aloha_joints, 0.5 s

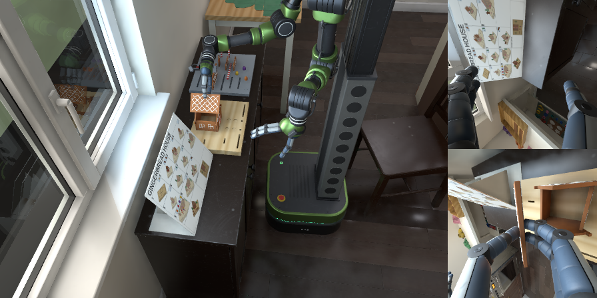R joints -15 14 72 80 -71 90, 541 99 1023, 3 63 -78, -4 -78 -63, 1, tips 0 -10 144, 12 8 146, -12 8 146. L joints 71 -24 137 0 -105 -71, 250 449 1099, 68 10 -73, -74 8 -67, 126, tips 0 75 145, 12 -74 147, -12 -74 147. Torso joints 826. Base. Camera 272 1378 2161, 10 -64 -76, -99 -10 -5
[1.238, -0.418, 2.392, 0.001, -1.837, -1.238, 1.00, 0.000, 0.075, 0.145, 0.012, -0.074, 0.147, -0.012, -0.074, 0.147, -0.270, 0.243, 1.262, 1.390, -1.242, 1.569, 0.01, 0.000, -0.010, 0.144, 0.012, 0.008, 0.146, -0.012, 0.008, 0.146, 0.826, 0.000, 0.000, 0.000]

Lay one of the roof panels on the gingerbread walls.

[1.240, -0.418, 2.391, 0.002, -1.837, -1.239, 1.00, 0.000, 0.075, 0.145, 0.012, -0.074, 0.147, -0.012, -0.074, 0.147, -0.279, 0.305, 1.003, 1.477, -1.201, 1.351, 0.00, 0.000, 0.003, 0.139, 0.012, -0.005, 0.140, -0.012, -0.003, 0.141, 0.826, 0.000, 0.000, 0.000]
